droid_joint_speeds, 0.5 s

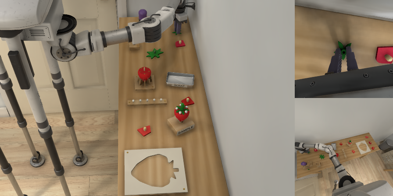R joints -8 93 -95 64 -85 87 -133, 731 420 15, 0 0 -100, 43 -90 0, 13. Torso joints 607. Base. Camera 603 -1155 1133, -2 69 -72, 100 2 -1

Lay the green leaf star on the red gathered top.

[0.00, 0.00, 0.00, 0.00, 0.00, 0.00, 0.00, 1.00, 0.000, 0.000, 0.000, 0.000]
